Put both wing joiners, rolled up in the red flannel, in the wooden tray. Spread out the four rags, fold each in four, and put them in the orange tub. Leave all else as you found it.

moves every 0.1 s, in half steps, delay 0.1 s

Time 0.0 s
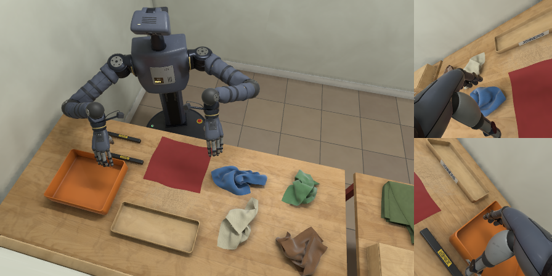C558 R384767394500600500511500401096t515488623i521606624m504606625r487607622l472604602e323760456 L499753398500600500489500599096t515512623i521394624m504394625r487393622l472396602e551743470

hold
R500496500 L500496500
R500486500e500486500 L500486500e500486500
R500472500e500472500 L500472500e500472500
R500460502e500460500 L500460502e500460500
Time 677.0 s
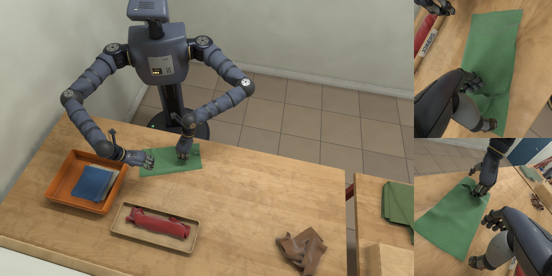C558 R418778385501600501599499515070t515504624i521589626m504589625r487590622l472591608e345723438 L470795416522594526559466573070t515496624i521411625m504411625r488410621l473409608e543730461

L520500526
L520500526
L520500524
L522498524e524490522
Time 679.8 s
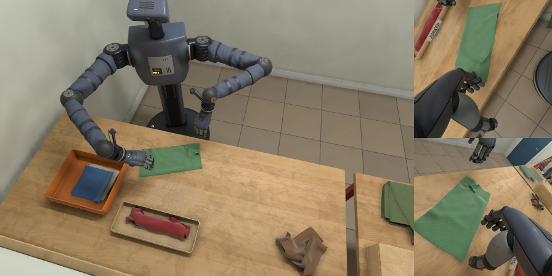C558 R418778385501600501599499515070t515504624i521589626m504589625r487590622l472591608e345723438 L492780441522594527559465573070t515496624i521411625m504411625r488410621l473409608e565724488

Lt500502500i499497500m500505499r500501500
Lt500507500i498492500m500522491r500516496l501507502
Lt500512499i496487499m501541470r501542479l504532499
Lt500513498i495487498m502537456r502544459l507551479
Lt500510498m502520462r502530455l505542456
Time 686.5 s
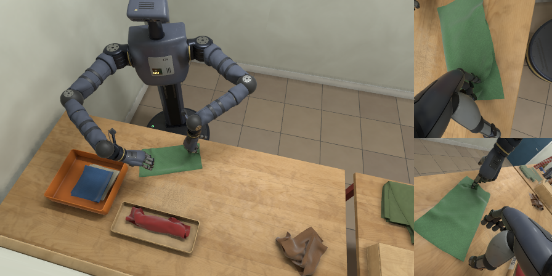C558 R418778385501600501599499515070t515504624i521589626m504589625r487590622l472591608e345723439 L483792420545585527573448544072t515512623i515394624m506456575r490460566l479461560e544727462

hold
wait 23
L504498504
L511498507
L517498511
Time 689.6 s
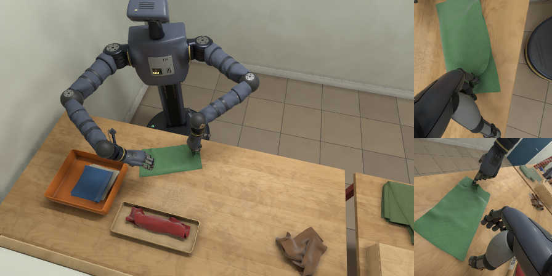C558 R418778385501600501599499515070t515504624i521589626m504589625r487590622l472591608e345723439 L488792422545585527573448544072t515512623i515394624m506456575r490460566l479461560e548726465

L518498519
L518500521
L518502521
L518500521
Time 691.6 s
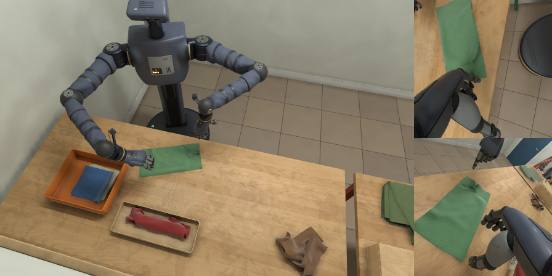C558 R418778385501600500599499515070t515504624i521589626m504589625r487590622l472591608e345723438 L496781434545585527573448544072t515512623i515394624m506456575r490460566l479461560e557721476

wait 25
Li501500500
Li502500500m500499511r500501505l500500501
Li504500500m499491531r499498525l501503513
Li505500500m498462546r497473550l499491538
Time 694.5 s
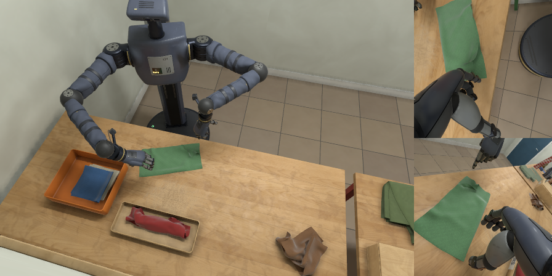C558 R418778385501600501599499515070t515504624i521589626m504589625r487590622l472591608e345723438 L496781434545585527573448544071t515512623i516394624m506457582r490461570l479461561e557721476

Lm498441537r497446548l494459546
Lm500456518r498438526l491438528
Lm500475501r500465506l495450506
Lm500489499r501484498l499476495
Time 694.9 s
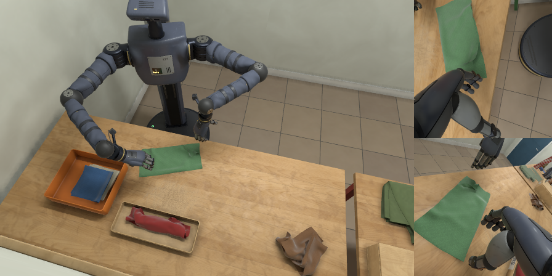C558 R418778385501600501599499515070t515504624i521589626m504589625r487590622l472591608e345723438 L496781434545585527573448544096t515512623i521394624m504402626r487404623l472414609e557721476

Lr500493499l501491496
Lt500490502i500508502m500506501r500501499l500502501
R506500501 L492498497498502502500t500489502i500516502m500512500r500511500l500505502
R514502503 L481498494499504506500t500490501m500512500l500505502
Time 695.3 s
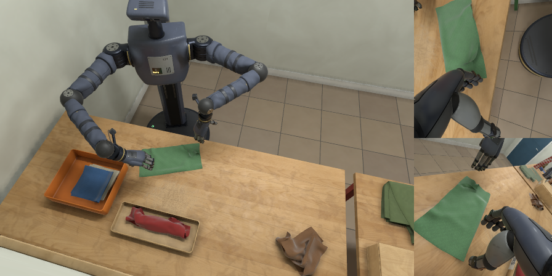C558 R418778385501600501599499515070t515504624i521589626m504589625r487590622l472591608e345723438 L496781433545585527573448544093t515507624i521399625m504399626r488398622l472402606e557721476

R522504502 L473498492497506508500t500494500i500504500m500504500r500504500
R524504502 L469500491495508510500t500495500i500502500m500505500r500504500l500502501
R526504504498502502500 L465498489495510512500t500498500i500500499m500501500r500504500
R528504504 L463498489495510512500t500493501i500504500m500502500l500502501
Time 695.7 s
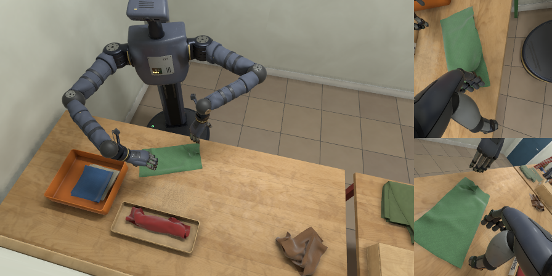C558 R423778386500600500599500515070t515504624i521589626m504589625r487590622l472591608e347723437 L490781431540589522579454541074t515498624i521409626m504409625r488408622l472407608e556722474

R530502503 L463498489495510512500t500497500i501500500
R530504503e518496494 L463498489495510512500t500492500i500503501m500503500e493502491
R528504504e517492492 L463498487495510514500t500501500i500501500m500501500e489502491
R528504504 L463498487495510514500t500503500i499500500m500501500
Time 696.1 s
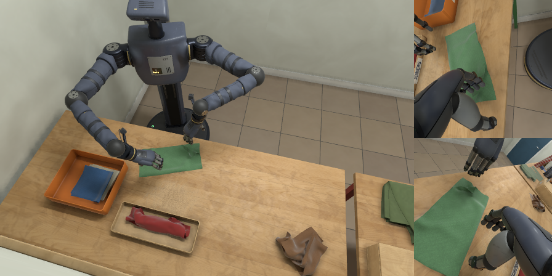C558 R429779386500600500599500514070t515504624i521589626m504589625r487590622l472591608e351723436 L482780429533593516586464536066t515492625i521412626m504410625r488410622l473408608e554723471

R528504504 L463500489493510513500i500499500
R530508503 L463500489493510513500i500499500
R528510504 L463498489495510512500
R526512504 L463498487495510512500
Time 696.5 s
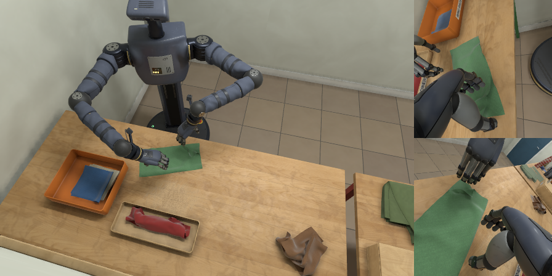C558 R436781387500600500599500514070t515504624i521589626m504589625r487590622l472591608e355723434 L473780426525596510591474531070t515496625i521411626m504411625r488410622l473408608e551725469

R526512504 L463500487495510512500
R524514504 L461502487495510514500
R526514504 L459506488495510512500
R526514504 L459510488495508512500
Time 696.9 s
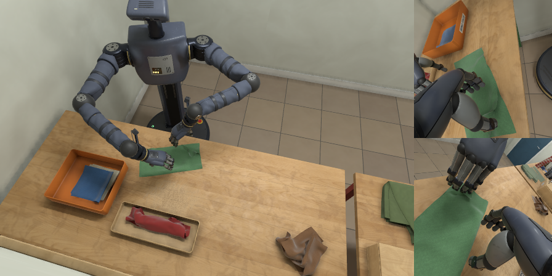C558 R441784388500600500599500514070t515504624i521589626m504589625r487590622l472591608e359725433 L464780423516599505596484524070t515496625i521411626m504411625r488410622l473408608e548728466

R524516504 L457516488497506510500e478514482
R522518504 L459518486499506510500e478510482
R520520502e518502498 L459518488499506510500e478518484
R518522502e514504497 L459518488497506510500e475524484
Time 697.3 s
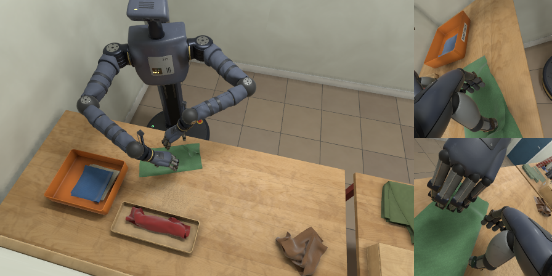C558 R446787389500600500599500514070t515504624i521589626m504589625r487590622l472591608e363727432 L455784420508600502598491520070t515496625i521411626m504411625r488410622l473408608e544731462

R514524503 L461522487497506510500e475522484
R508528503 L463526489497506508500
R502528500 L471534492499504506500
R500528500 L484540495498504504500
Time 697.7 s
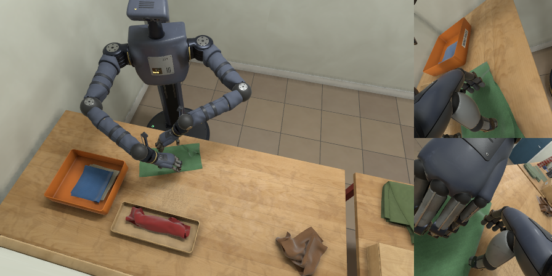C558 R449793389500600500599500514070t515504624i521589626m504589625r487590622l472591608e366729432 L447789417502600500599498515070t515496625i521411626m504411625r488410622l473408608e538736459

R500526500 L494540497
R500524502 L498536500500500502500
R500518500 L500530500
R500512500 L500522500
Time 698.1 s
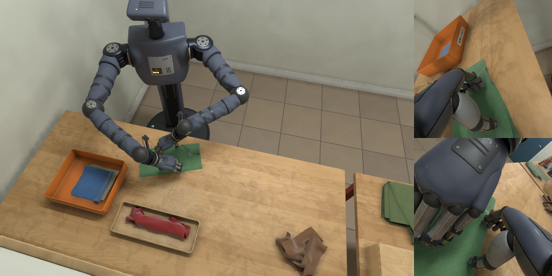C558 R449799389500600500599500514070t515504624i521589626m504589625r487590622l472591608e367733432 L445797417500600501599500514070t515496625i521411626m504411625r488410622l473408608e536741458

R500506500 L500510500
hold
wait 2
R500502500 L500502500
R500504500
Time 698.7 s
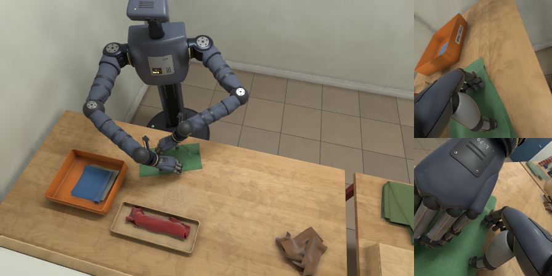C558 R449800389500600500599500514070t515504624i521589626m504589625r487590622l472591608e367734432 L445800416500600500599500514070t515496625i521411626m504411625r488410622l473408608e536743458

R500504500 L500504500
R500504500
R500506500 L500502502
R500506500 L500502502
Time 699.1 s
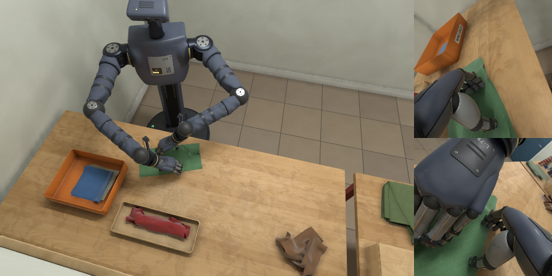C558 R449801389500600500599500514070t515504624i521589626m504589625r487590622l472591608e367734432 L445800416500600500599500514070t515496625i521411626m504411625r488410622l473408608e536743459

R500508500 L500504500
hold
L500504500
Rm500501501
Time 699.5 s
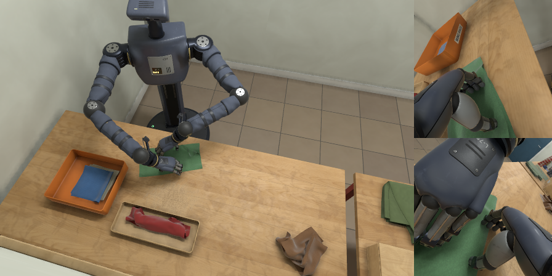C558 R449801389500600500599500514070t515504624i521589626m504589625r487590622l472591608e367735432 L445801417500600500599500514070t515496625i521411626m504411625r488410622l473408608e536744459

L502504498
Ri500501500
hold
Rm500502501
hold
Rt500505500i500496500m500495500r500495500l500495501 L500504500t500496500i500504500m500505500r500504500l500505501
L500506500
Rt500505500i500496500r500495500l500495500 Li500504500m500505500r500504500l500505500
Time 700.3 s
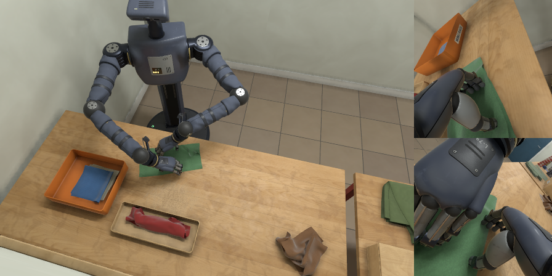C558 R449801389501600499599499514067t515505624i521588626m504587625r487587622l473588609e367735432 L445801417500600500599500514067t515495625i521413626m504413625r488412622l473412609e536744459

Rt500505500i500496500m500495500r500495500l500496500 Lt500496500i500504500m500505500r500505500l500504500
Rt500505500i500496500m500495500r500495500l500496500 Lt500496500i500504500m500505500r500505500l500504500
R498508500t500505500i500495500m500495500r500495500l500495500 L502508498t500496500i500505500m500505500r500505500l500505500
Rt500505500i500495500m500495500r500495500l500496500 Lt500496500i500505500m500505500r500505500l500504500
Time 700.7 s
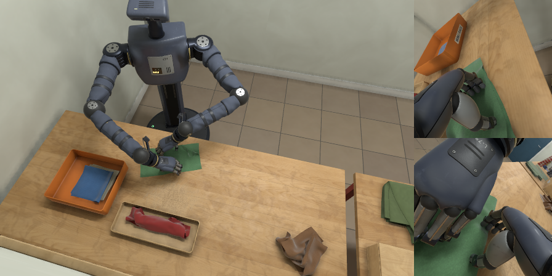C558 R449801389500600499599500514059t515509624i521584625m504582625r487581622l472582609e367735432 L445801417500600500599500514060t515492625i521416625m504418625r488418622l473418609e536744459

Rt500505500i500495500m500495500r500495500l500496500 Lt500495500i500505500m500505500r500505500l500504500
Rt500505500i500495500m500496500r500495500l500496500 L502506500i500505500m500505500r500505500l500504500
Rt500505500i500495500m500496500r500495500l500496500 Lt500495500i500505500m500505500r500505500l500504500
R498510500t500505500i500495500m500496500r500495500l500496500 Lt500495500i500505500m500505500r500505500l500504500
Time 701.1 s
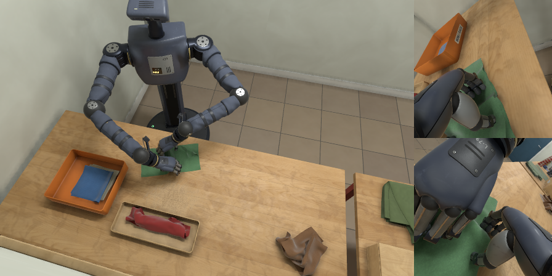C558 R449801389500600500599500514050t515513624i521580625m504577625r487575622l472577609e367735432 L445801417500600500599500514052t515489624i521420625m504423625r488424622l473423609e536744459

Rt500505500i500495500m500496500r500495500l500495500 Lt500495500i500505500m500505500r500506500l500505500
R498508500t500505500i500495500m500496500r500495500l500495500 L502508498t500495500i500505500m500505500r500506500l500505500
Rt500505500i500495500m500496500r500495500l500495500 Lt500495500i500505500m500505500r500506500l500505500
Rt500505500i500495500m500496500r500495500l500495500 Lt500494500i500505500m500505500r500506500l500505500
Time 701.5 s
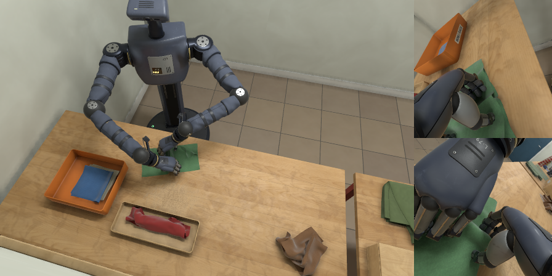C558 R449801389500600500599500514042t515517624i521575626m504572625r487568622l472571609e367735432 L445801417499600500599501514043t515484625i521424625m504429625r488432622l472429609e536744459

Rt500505500i500494500m500496500r500495500l500495500 Lt500494500i500505500m500505500r500506500l500505500
Rt500505500m500496500r500495500l500495500 Lt500494500i500505500m500505500r500506500l500505500
Rt501506500i501494500m500496500r500495500l500494500 L502506500t500494500i500506500m500505500r500506500l500505500
Rt501506500i501494500m500496500r500495500l500494500 Lt501494500i500506500m500505500r500506500l500505500
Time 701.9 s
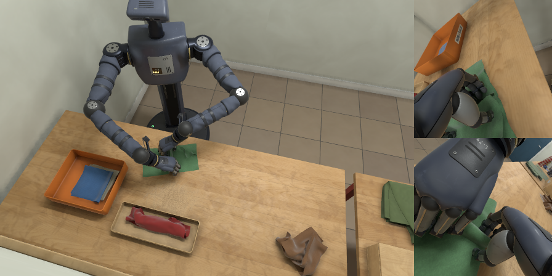C558 R449801389500600500599500514033t514521624i521570626m504567625r487562622l472565609e367735432 L445801417500600500599500514032t514479625i521428626m504435625r488439622l472435609e536744459

Rt500506500i500494500m500496500r500495500l500494500 L502508500t501493500i500506500m500505500r500506500l500506500
Rt500506500i500494500m500496500r500495500l500494500 Lt500493500i500506500m500505500r500506500l500506500
Rt500506500i500494500m500496501r500495500l501494500 Lt500493500i500507500m500505500r500506499l500506500
Rt500507500i500493500m499496501r500495500l501494500 Lt500493500i500507500m500505500r500506499l501506500
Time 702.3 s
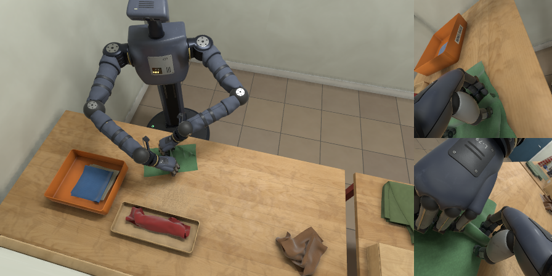C558 R449801389500600500599500514021t515526625i521564626m505562625r487556622l472557609e367735432 L445801417499600500599501514020t515472625i521433626m504442625r488447622l472443609e536744459

Rt500507500i500493500m499495500r500495500l500494500 Lt500493500i500508500m500505500r500506500l501506500
Rt500507499i500493499m500494499r500494500l500495500 L504508498t500493499i500508499m500505500l500506500
Rt500507499i500492499m500494499 Lt500492499i500503499m500505500r500502500
Rt500506500i500493500m500495500 L502508500t501492500m500506500
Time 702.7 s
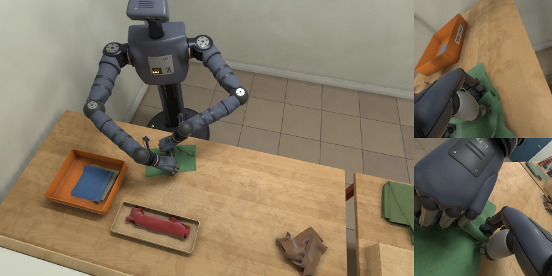C558 R449801389500600500599500514007t515534624i521556626m504555625r487549622l472550610e367735432 L445801417499600500599501514007t514466625i521440626m504448626r488453622l472450610e536744459

Rt500505500i500494500m500495500 L502506500m500505499
Rt500506500i500493499m500495500 Lt501494498i500505499m500502499l501499500
Rt500504499m500494499 Lt502488496i500509499m500505498l501500500
Rt501509498i499494498m500497499 L502508500t502483493i500511497m500506497
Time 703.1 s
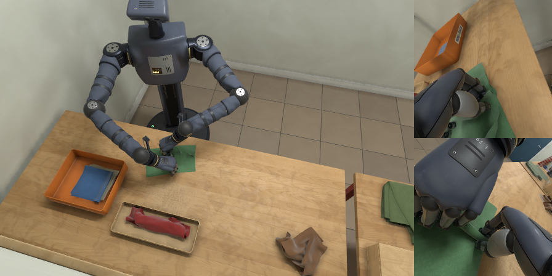C558 R449800389500600500599500514001t515536626i522552626m504552626r487547622l472549610e367735432 L445801417500600500599500514002t514463625i521442625m504449626r488453622l472451610e536744459

Rt501515495i498491497m501496498 L500508500t502482494m501507497
Rt502520493i498488496m501495497
L500508498
hold
L500510500
hold
hold
L500508500
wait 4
L500510500
hold
hold
L500508500
hold
hold
hold
L500510500
hold
hold
L500508500
hold
hold
L500510500
hold
L500508500
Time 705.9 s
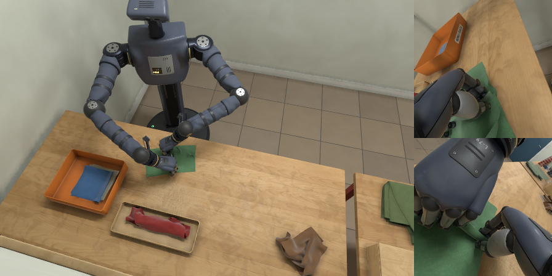C558 R449800389500600499599500514000t515536625i521551626m504551626r487547622l472549610e367735432 L445801416500600500599500514000t515462625i521445625m505450626r488453622l473451610e536744459

hold
hold
L500510500
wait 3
R498500498 L500500500
R496490498 L500492500
R498478498 L500478498m500507497
R500468500 L500468500
R500462500 L500462500
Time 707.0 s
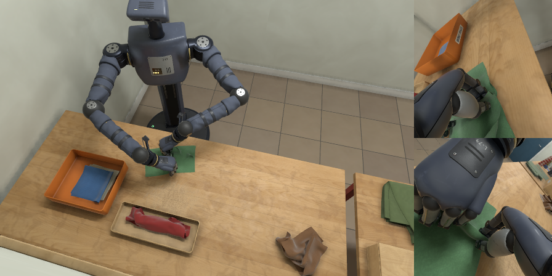C558 R449798389500600500599500514000t514537625i521551626m504552626r487547622l472549610e367733432 L445799416500600500599500514000t515462625i521445625m505449627r488453622l473451610e536743459

R500462500 L500462500i499507498
R500462498 L500462498
R500464500502500500500e494476503 L500462498
R500462500e498472500 L500462500
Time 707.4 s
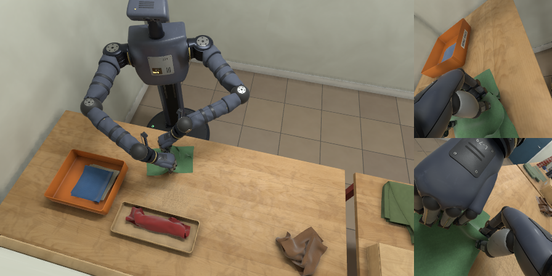C558 R449790389500600500599500514000t514537625i521551626m504552626r487547622l472549610e366730432 L445790416500600500599500514000t515462625i521446625m504449627r488453622l473451610e537739458

R500462500 L500462500m500508496
R500462498 L500462498e500474496
R500462496500502500500 L502462498500502500500t502482493
R500462496 L502464498
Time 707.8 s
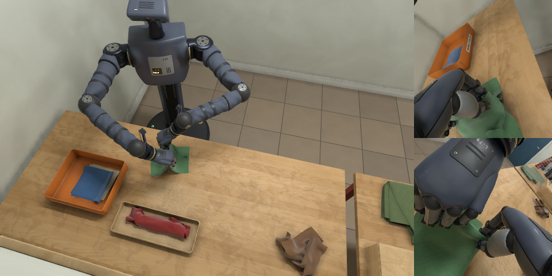C558 R449782389500600500599500514000t514537625i521551626m504552626r487547622l472549610e366724432 L445782416500600500599500514000t515462625i521446625m503449627r488453622l473451610e537735457

R502464498 L502464498i500507497
R502462496 L502462496t502482494
R502462496 L502462496500502500500
R502464496500502500500 L502462496
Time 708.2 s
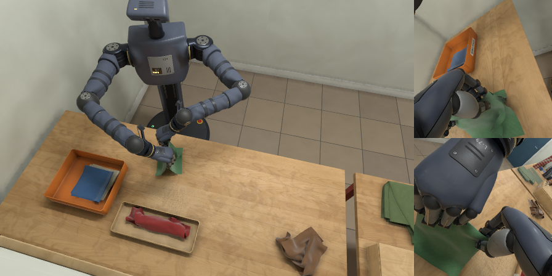C558 R449774388500600500599500513000t514537625i521551626m504552626r487547622l472549610e366721432 L446774415500600500599500514000t515461625i521446625m503449627r488453622l473451610e537731457

R501464494 L504464496
R501462494500502500500 L503462494500502500500
R501462494 L505464493
R501464492500502500500e508478501 L505464493
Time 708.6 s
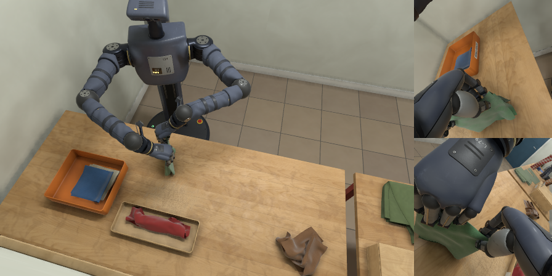C558 R449766387500600500599500512000t514537625i521551626m504552626r487547622l472549610e367717432 L446766414500600500599500512000t515461625i522445625m503449627r488453622l473451610e536728456

R501464492e510476501 L505462492500502500500
R503464492500502500500 L505464492
R505464492500502500500 L505464492502502500500
R505464490500502500500 L507464489
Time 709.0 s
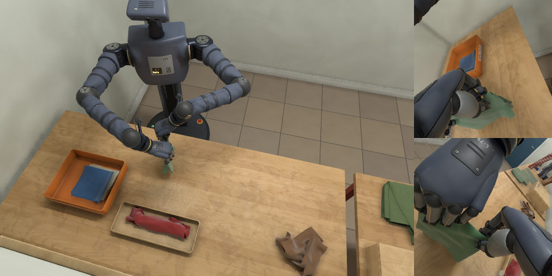C558 R450758385500600500599500510000t514537625i521551626m504552626r487547622l472549610e369713432 L447758412500600500599500511000t515461625i522445625m503449627r488453622l473451610e536724456

R505464488500502500500 L507464489500502500500
R505464488500502500500 L507466489e496480498
R507464487500502500500 L507466489500502500500e494474499
R507466487500502500500 L509466487500502500500e492480497
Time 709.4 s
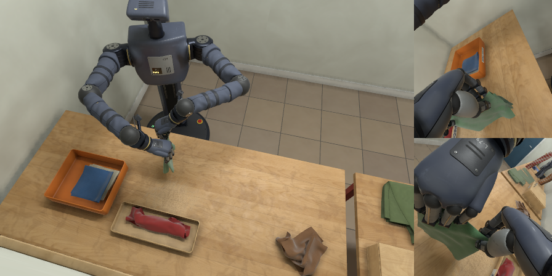C558 R451750382500600500600500509000t514537625i521551626m504552626r487547622l472549610e373710432 L449750410500600501600500509000t515461625i522445625m503449627r488453622l473451610e534721455

R507466487500502500500 L509466487500502500500
R505466488 L507468487500502500500
R505474492500502500500 L505474492
R503480494 L505478493500502500500
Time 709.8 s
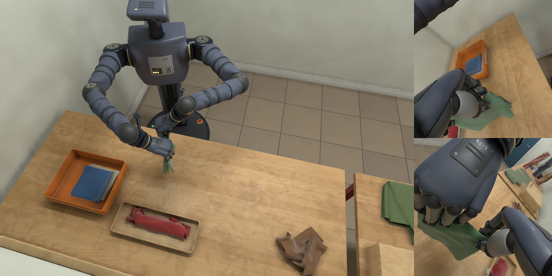C558 R452743379500600501600500508000t514537625i521551626m504552626r487547622l472549610e378707433 L451743407500600501600500508000t515461625i522445625m503449627r488453622l473451610e533717455

R504486496 L504484496
R502492496 L502492498
hold
hold
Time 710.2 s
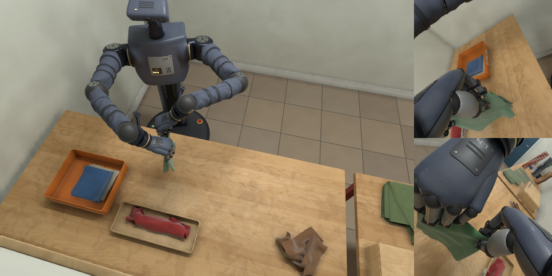C558 R453740378500600501600500507000t514537625i521551626m504552626r487547622l472549610e381706433 L452740406500600501600500507000t515461625i522445625m503449627r488453622l473451610e532716454

L500500500
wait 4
B501500497
B507500488
B516500473
R496502496500502500500 L495502494 B524499458
